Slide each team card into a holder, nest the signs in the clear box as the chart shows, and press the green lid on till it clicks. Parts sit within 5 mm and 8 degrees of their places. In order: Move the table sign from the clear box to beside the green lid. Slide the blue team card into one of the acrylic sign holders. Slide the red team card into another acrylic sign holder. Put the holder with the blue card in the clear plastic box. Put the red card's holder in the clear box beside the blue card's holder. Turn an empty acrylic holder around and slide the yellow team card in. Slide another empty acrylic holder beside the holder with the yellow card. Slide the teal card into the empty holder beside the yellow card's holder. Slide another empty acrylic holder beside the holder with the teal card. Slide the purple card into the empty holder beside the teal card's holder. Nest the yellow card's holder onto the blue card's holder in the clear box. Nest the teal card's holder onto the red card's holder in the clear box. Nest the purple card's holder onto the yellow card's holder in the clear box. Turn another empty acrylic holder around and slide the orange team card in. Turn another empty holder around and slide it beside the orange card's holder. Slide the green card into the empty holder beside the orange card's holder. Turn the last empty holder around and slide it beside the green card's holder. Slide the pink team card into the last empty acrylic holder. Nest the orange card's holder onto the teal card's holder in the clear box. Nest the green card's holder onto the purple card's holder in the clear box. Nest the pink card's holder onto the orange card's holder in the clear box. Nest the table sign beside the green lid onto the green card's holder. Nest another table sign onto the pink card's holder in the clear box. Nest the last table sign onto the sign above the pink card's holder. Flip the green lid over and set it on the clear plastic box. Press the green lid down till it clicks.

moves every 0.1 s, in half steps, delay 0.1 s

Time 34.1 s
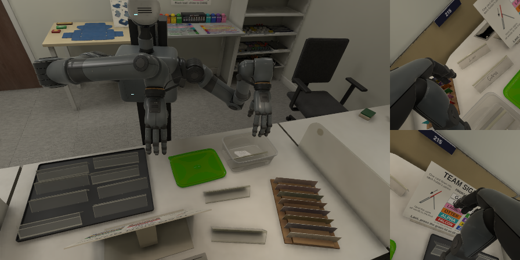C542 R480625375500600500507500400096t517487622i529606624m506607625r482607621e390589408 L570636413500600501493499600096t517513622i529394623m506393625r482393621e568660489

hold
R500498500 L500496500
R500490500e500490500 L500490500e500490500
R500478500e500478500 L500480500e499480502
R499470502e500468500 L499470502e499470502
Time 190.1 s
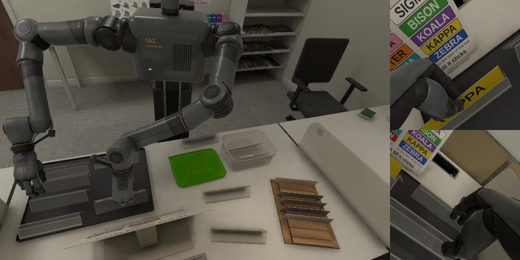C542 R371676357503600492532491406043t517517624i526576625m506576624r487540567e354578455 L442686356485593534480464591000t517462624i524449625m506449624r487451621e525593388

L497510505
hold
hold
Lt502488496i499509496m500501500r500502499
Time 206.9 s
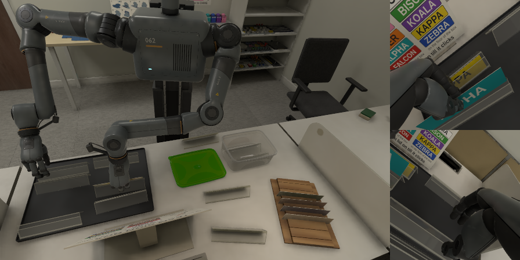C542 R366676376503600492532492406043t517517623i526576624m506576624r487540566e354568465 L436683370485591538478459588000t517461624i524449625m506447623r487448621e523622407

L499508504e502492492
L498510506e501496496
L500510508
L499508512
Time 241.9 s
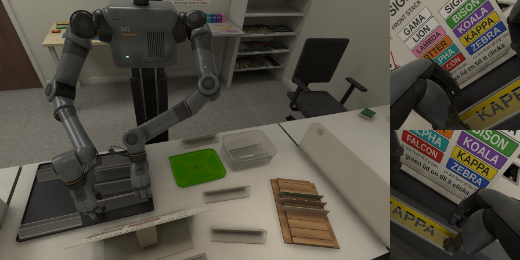C542 R422694349508594533532529410026t517524624i525563625m506569624r487541564e371627434 L459686359502600494467506594060t517515621i525439624m506438625r486438621e522609433

R503500493517500507500
R503500493519500506500
R503500493519500506500
R503500493518500508500 L496502498
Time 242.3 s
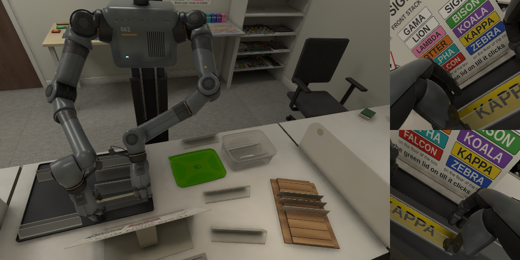C542 R422693348504589545531542415026t517523624i525563624m506569624r487541561e377624426 L459686359502600494467506594060t517515621i525439624m506438625r486438621e522609433

R503500493518500508500 L480508491
R503502493517500505500 L463514484
R503502493517500505500 L456516481500502500500
R502502494515500506500 L454516480
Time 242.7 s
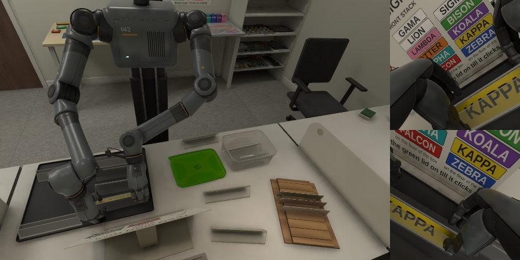C542 R423693347501582557528554421026t517523624i525563624m506568624r487541561e385619419 L453688357502600495467506594060t517515621i525439624m506438625r486438621e514611432

R502500496509500504500 L454516480e439500495
L458516482
L474508489497502501500
L490502498
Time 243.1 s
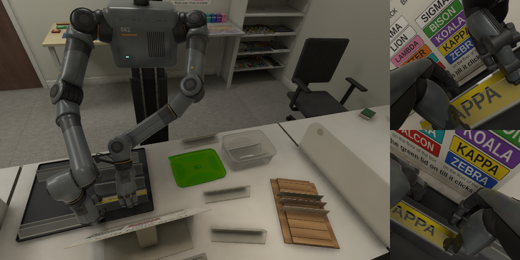C542 R423693347499579561527559424025t517524623i525563624m506568624r487541561e388617417 L444691353502600495468506594060t517515621i525439624m506438625r486438621e503611432

L502500501500500500500
R500502500
L501500498
hold
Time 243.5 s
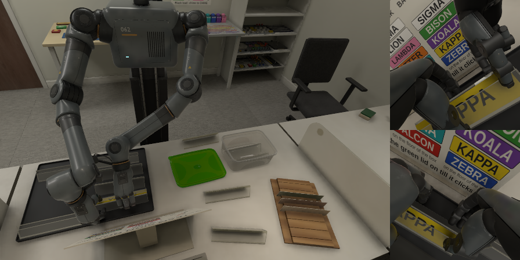C542 R423693347499579561527559424025t517524623i525563624m506568624r487541561e388617417 L444691353502600494468506595060t517515621i525439624m506438625r486438621e503611432

hold
L496510498502502501500
L494518499504504502500
L494520499504504502500
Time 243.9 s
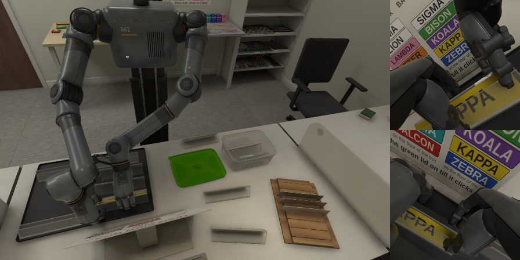C542 R423693347499579561527559424025t517524623i525563624m506568624r487541561e388617417 L443693353502600495469505595060t517515621i525439624m506438625r486438621e501612432

L498518499
hold
hold
L500500500
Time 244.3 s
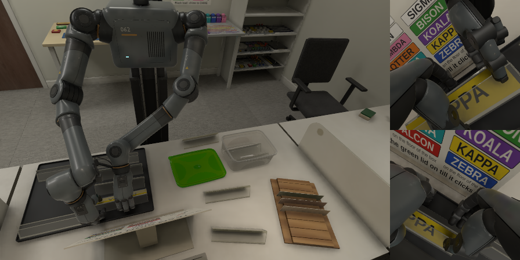C542 R423693347499579561527559424025t517524623i525563624m506568624r487541561e388617417 L443696353501600496470504595060t517515621i525439624m506438625r486438621e499613433

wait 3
Lt498495501i500505498m500505498r500505498
hold
Lt499495501i500505498m500505498r500505498
Lt500494501i500505498m500505497r500505498
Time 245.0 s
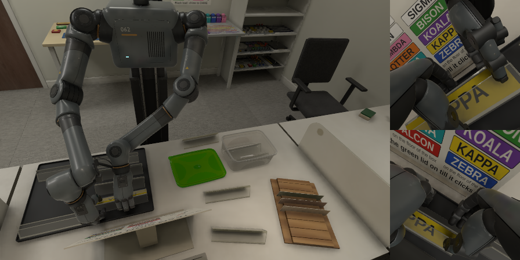C542 R423693347499579561527559424025t517524623i525563624m506568624r487541561e388617417 L443696353501600496470504595050t515510622i524443622m506443623r487443619e499613433

Lt501493501i500505498m500505497r500505498
Lt501493501i500505498m500505497r500505498
Lt501490502i500505498m500505498r500505498
Lt500486502m500505497
hold
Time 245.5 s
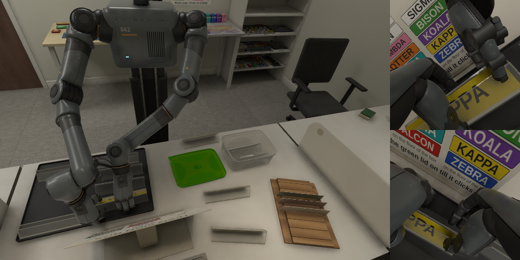C542 R423693347499579561527559424025t516524623i525563624m506568624r487541561e388617417 L443696353501600496470504595045t516507623i524446621m506446621r487447618e499613433

Lt499486502
Lt499490502r500504498
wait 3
R500500500t500504500i500499500m500498500
Rt500501500i500501500m500499500
R500498500t500499500m500501500
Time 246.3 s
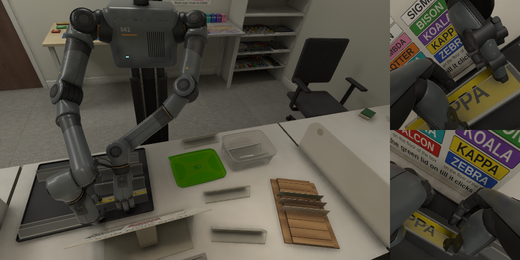C542 R423693347499579561527559424026t516523624i525563624m506568624r487541561e388617417 L443696353501600496470504595045t515508623i524446621m506446620r487447618e499613433

R498494499t500499500i500502500m500502500
R487474494t500498500i500502500m500503500
R472456490t500496500i500505500m500504500r500500501
R453446484i501510500m500505500r500500503
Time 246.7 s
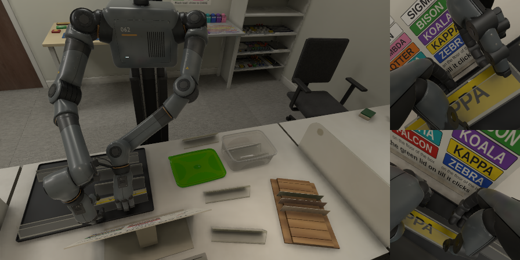C542 R420688345499579561527559424032t516521624i525566624m506571624r487541562e385616417 L443696353501600496470504595045t516508623i524446621m506446620r487447617e499613433

R436448481496500498500t501498500r500500504 L499496502
R438456488486500496500 L503472503
R449470502475500493500r500500502 L512444507
R459476509469502491500 L539436521e585474484
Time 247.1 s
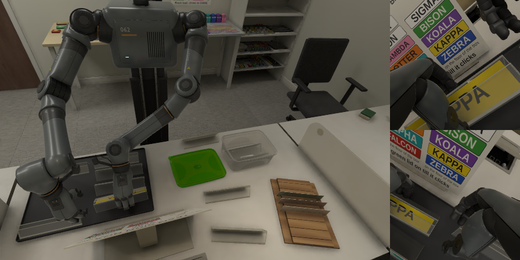C542 R408679343501585552528550418039t517519624i526574624m506575624r487541566e372617422 L444690354501600496470504595045t516508623i524446621m506446620r487447617e505611431

R469480511468502488500r500500501 L564440539e609474495
R476486509472502490500 L580446547e614476508
R481490509477500492500 L582448548e609478519
R489494506486500496500 L583452549e602476527
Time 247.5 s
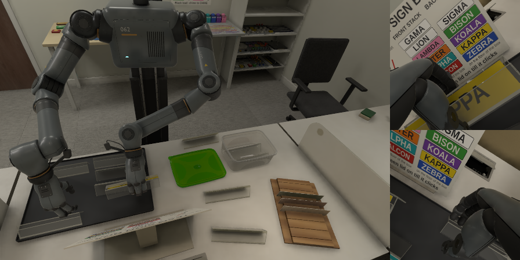C542 R402675344507594533531530409040t517518624i526575624m506575624r487541566e360621434 L459678363501600496470505595045t516508623i524446621m506446620r487447617e528606432

L583458549e597472533
L589466551e594472540
L590478554504500500500e588474549
L592488555e582474557
